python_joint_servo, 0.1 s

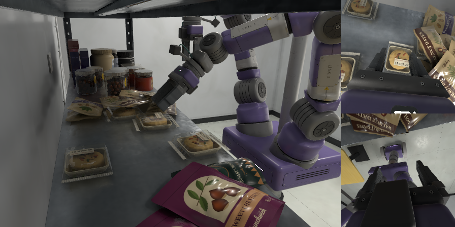R joints -27 2 2 90 -18 97 28, 334 -137 1413, 0 0 -100, 0 -100 0, 94. L joints -7 12 23 113 -73 39 -109, 517 73 1325, 74 -1 -67, -2 -100 0, 61. Torso joints 378. Camera 718 772 1549, -30 -89 -34, -95 32 1
right.servo_j([-0.466, 0.038, 0.030, 1.575, -0.310, 1.695, 0.483])
right.gripper.move(0.094)
left.servo_j([-0.128, 0.208, 0.393, 1.976, -1.275, 0.680, -1.896])
left.gripper.move(0.061)
torso.move(0.378)

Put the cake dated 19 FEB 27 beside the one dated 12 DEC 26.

left.servo_j([-0.145, 0.202, 0.405, 1.989, -1.265, 0.703, -1.880])
